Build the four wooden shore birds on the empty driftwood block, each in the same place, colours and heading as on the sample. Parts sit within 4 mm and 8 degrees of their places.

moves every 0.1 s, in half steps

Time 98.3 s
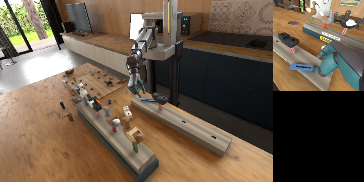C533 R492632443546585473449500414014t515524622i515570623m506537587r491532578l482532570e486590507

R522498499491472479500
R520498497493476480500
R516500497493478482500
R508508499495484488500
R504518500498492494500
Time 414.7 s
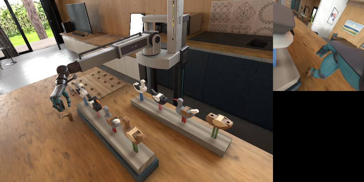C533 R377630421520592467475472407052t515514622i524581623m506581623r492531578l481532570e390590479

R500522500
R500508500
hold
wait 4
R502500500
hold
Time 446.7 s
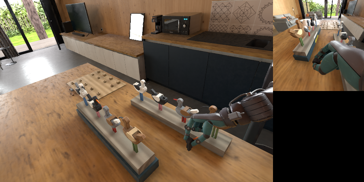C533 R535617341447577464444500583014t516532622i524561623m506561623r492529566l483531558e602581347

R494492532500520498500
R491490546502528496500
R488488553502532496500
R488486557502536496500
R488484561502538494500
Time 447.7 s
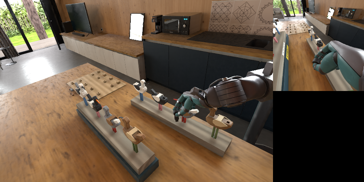C533 R529609373443582502506502600014t515532622i523561623m506561623r492529566l483531558e584572352

R486486561500538494500
R486486561500538494500
R486484561498538494500
R486484561498538496500
R486486561498538496500
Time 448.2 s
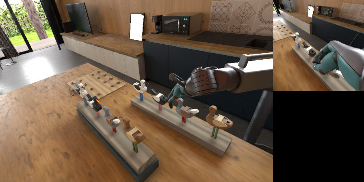C533 R526605391451585520541502591014t515532622i523561623m506561623r492529566l483531558e568567359

R484484561498538494500
R484484561498538494500
R486486561498538496500
R488486559498536496500
R489490551496530498500
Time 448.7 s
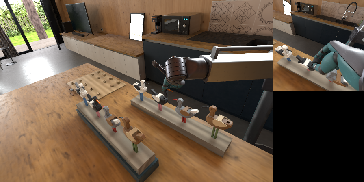C533 R523601409464587533570502572014t515532622i523561623m506561623r492529566l483531558e550562372

R489498539498524498500
R495514522500516498500
R497528508
R500520498
R500506496
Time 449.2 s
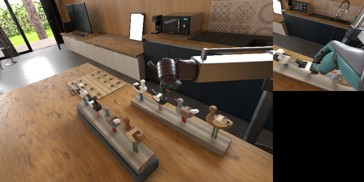C533 R522605413468588535576502565014t515532622i523561623m506561623r492529566l483531558e544565378

hold
hold
R500490494500496500500
R503480488500490498500
R503468478502484498500
R506456472502478496500t500507497
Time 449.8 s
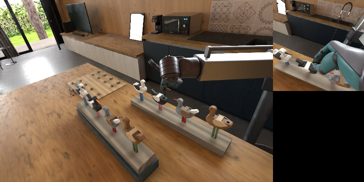C533 R522601411466588533571501570014t515532622i523561623m506561623r492529566l483531558e546562375

R508446466502474494500
R506440462504470496500
R506444466504472496500
R506456472502478496500
R503476484502488498500
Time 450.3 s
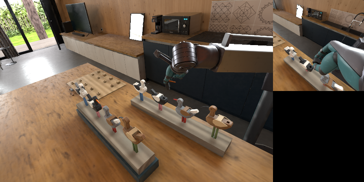C533 R524587402463589527552496585015t515532622i523561623m506561623r492529566l483531558e555550368

R500492494
hold
hold
hold
B499498500
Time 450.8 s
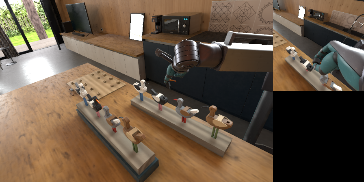C533 R524586401463589527550495586015t515532622i523561623m506561623r492529566l483531558e556549367

B496493500
B494487500
B492482500
B489477500
B487473500
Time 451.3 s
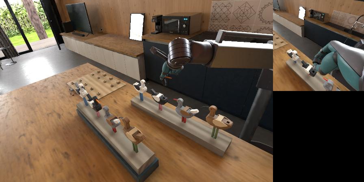C533 R520586411463589527550495586015t515532622i523561623m506561623r492529566l483531558e552549375

B485469500
B483464499
B481461499
B479458500
B478454500
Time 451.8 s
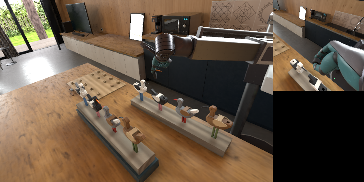C533 R511586433463589527551495586015t515532622i523561623m506561623r492529566l483531558e543549396

B477452500
B476450500
B475448500
B475447500
B475448499
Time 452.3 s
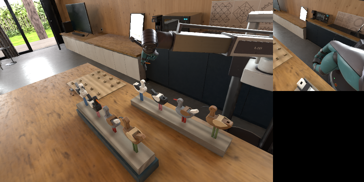C533 R498586462463589527551496586015t515532622i523561623m506561623r492529566l483531558e531549424

B475449499
B475449500
B476450500
B477452500
B479455500
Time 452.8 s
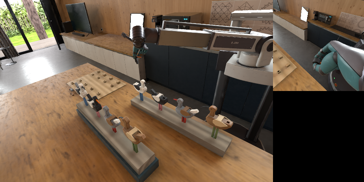C533 R486586489463589527551496586015t515532622i523561623m506561623r492529566l483531558e518549452

B480457500
B481461500
B483465500
B485469499
B487473499
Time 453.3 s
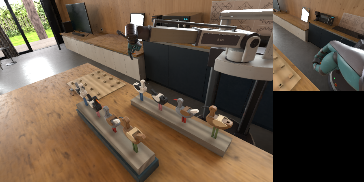C533 R477586510463589527551496586015t515532622i523561623m506561623r492529566l483531558e509549473

B490478500
B492483500
B494489500
B497494500
Rt501507498i500497499m500496498
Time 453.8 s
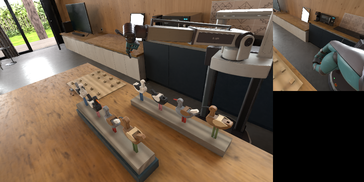C533 R474586517463589527551496586015t515532622i523561622m506561623r492529566l483531558e505549482

hold
hold
hold
R501514488502492500500
R504532476504482498500
